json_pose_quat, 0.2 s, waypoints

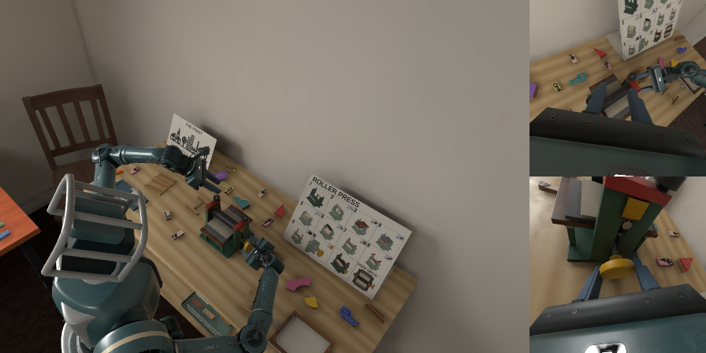R 524 140 47, -3 86 -52, 81 33 49, 53. L 451 275 281, 66 -25 -71, -35 -94 1, 38. Base. Camera 125 -671 1298, 35 63 -69, 90 -44 5
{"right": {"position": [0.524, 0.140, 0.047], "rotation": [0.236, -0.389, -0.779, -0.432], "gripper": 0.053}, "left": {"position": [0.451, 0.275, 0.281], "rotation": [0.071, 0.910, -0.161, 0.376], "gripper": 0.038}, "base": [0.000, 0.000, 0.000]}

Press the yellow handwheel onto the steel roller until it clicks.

{"right": {"position": [0.524, 0.142, 0.047], "rotation": [0.236, -0.388, -0.780, -0.431], "gripper": 0.044}, "left": {"rotation": [0.073, 0.909, -0.164, 0.376]}}
